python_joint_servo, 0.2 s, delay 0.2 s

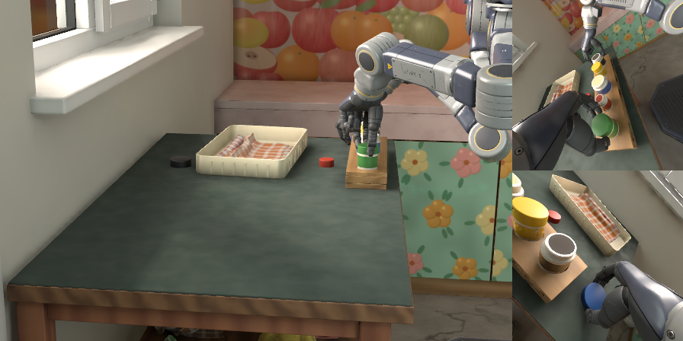R joints -83 22 100 130 0 -95 -38, 380 -188 796, 0 0 -100, 97 24 0, 47, tips 15 14 124, 24 75 125, 7 76 125, -10 43 56, -22 41 51. L joints 74 77 -90 118 98 -65 -34, 363 165 862, 0 0 -100, -28 96 0, 46, tips 15 -16 125, 24 -77 126, 6 -77 125, -10 -40 64, -21 -40 56. Torso joints 479. Base. Camera 368 1914 1278, 12 -96 -26, -99 -13 0
right.servo_j([-1.455, 0.381, 1.749, 2.276, 0.004, -1.664, -0.658])
right.gripper.move(0.047)
right.move_thumb(0.015, 0.014, 0.124)
right.move_index(0.024, 0.075, 0.125)
right.move_middle(0.007, 0.076, 0.125)
right.move_ring(-0.010, 0.043, 0.056)
right.move_little(-0.022, 0.041, 0.051)
left.servo_j([1.288, 1.347, -1.563, 2.059, 1.719, -1.131, -0.590])
left.gripper.move(0.046)
left.move_thumb(0.015, -0.016, 0.125)
left.move_index(0.024, -0.077, 0.126)
left.move_middle(0.006, -0.077, 0.125)
left.move_ring(-0.010, -0.040, 0.064)
left.move_little(-0.021, -0.040, 0.056)
torso.move(0.479)
base.move(0.000, 0.000, 0.000)

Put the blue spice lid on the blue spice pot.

right.gripper.move(0.032)
right.move_thumb(0.015, 0.026, 0.123)
right.move_index(0.023, 0.071, 0.125)
right.move_middle(0.007, 0.069, 0.123)
right.move_ring(-0.011, 0.043, 0.056)
right.move_little(-0.021, 0.041, 0.051)
left.servo_j([1.286, 1.358, -1.541, 2.063, 1.735, -1.143, -0.580])
left.move_thumb(0.015, -0.016, 0.124)
left.move_ring(-0.010, -0.040, 0.066)
left.move_little(-0.021, -0.040, 0.058)
